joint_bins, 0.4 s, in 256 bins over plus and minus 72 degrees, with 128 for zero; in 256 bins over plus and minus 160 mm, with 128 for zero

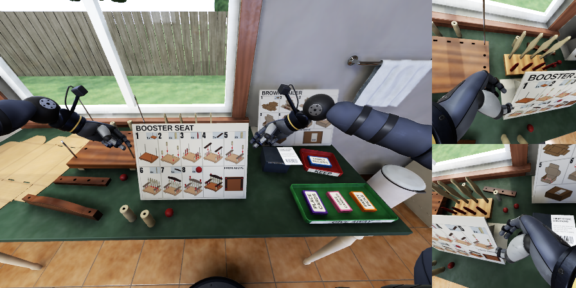R joints 96 68 -92 106 103 -58 73, 526 -212 203, -20 73 -65, 86 -20 -48, 28, tips 15 25 124, 24 68 125, 6 68 125, -10 40 66, -21 39 59. L joints -58 129 43 79 147 -55 25, 581 266 203, -36 -67 -65, -88 1 48, 15, tips 15 -26 124, 15 -68 126, 6 -43 75, -10 -40 66, -22 -39 60. Torso joints 603. Base. Head -8 41. Camera 134 -11 563, 75 -10 -66, -14 -99 0

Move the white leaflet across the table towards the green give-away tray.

130 125 119 133 122 136 137 74 128 128 128 128 128 128 128 128 128 128 128 128 128 128 128 126 128 127 135 126 135 131 41 128 128 128 128 128 128 128 128 128 128 128 128 128 128 128 127 128 128 128 128 128
